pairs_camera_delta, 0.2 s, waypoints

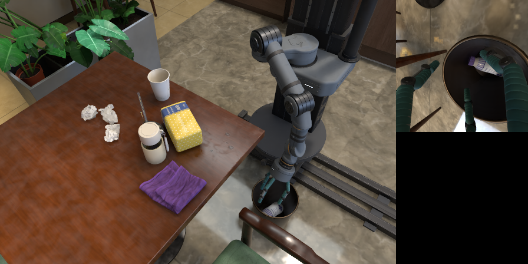R 330 312 1481, -31 82 48, -22 -55 81, 109. Camera 1626, -6 -64 -77

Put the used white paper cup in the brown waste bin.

position x=-30 y=-36 z=-11 rotation rx=+2.3 ry=+3.2 rz=+0.4 grip=+19
